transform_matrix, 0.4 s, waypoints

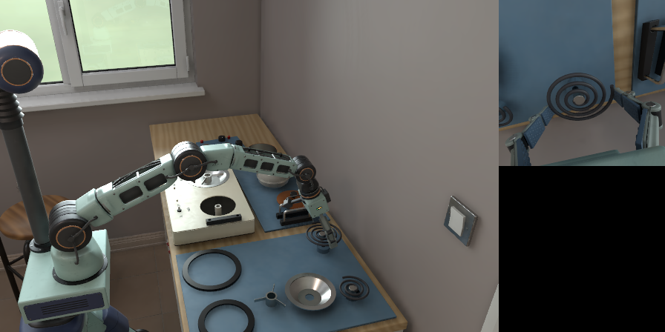R 803 35 71, 34 0 -94, 0 100 0, 128. Base. Camera 253 -1064 1009, 22 84 -49, 97 -25 0
matrix: -0.940 -0.004 0.342 0.803 -0.003 1.000 0.003 0.035 -0.342 0.002 -0.940 0.071; gripper: 0.128
base: 0.000 0.000 0.000

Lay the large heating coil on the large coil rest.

matrix: -0.940 -0.002 0.340 0.759 -0.003 1.000 0.000 0.103 -0.340 -0.001 -0.940 0.108; gripper: 0.119
